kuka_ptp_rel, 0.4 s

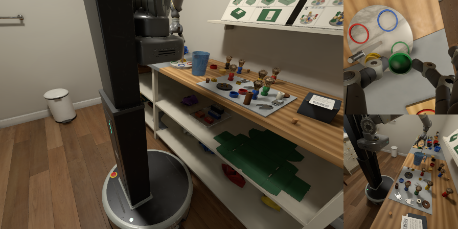R joints -31 60 33 67 -57 84 -116, 505 484 982, -6 -13 -99, -92 39 0, 41, tips 0 -34 175, 30 95 176, 0 30 178, -30 108 170. Torso joints 863. Base. Camera -251 -608 1226, 47 69 -55, 84 -55 3

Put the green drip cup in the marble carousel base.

PTP_REL {A1 -0.03, A2 5.13, A3 0.11, A4 -0.49, A5 -1.64, A6 -4.62, A7 2.99}
GRIP(26.4)
